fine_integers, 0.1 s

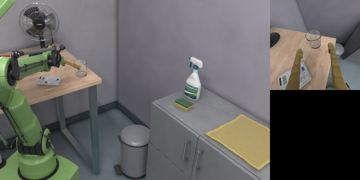R 573 90 994, 78 -7 -62, -8 -100 1, 96. Camera -816 -789 1796, 81 27 -52, 33 -94 3
57342,9003,99370,27848,-1074,13574,9600

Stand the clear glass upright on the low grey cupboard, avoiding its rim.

59036,8869,98118,27855,-1076,13560,9600
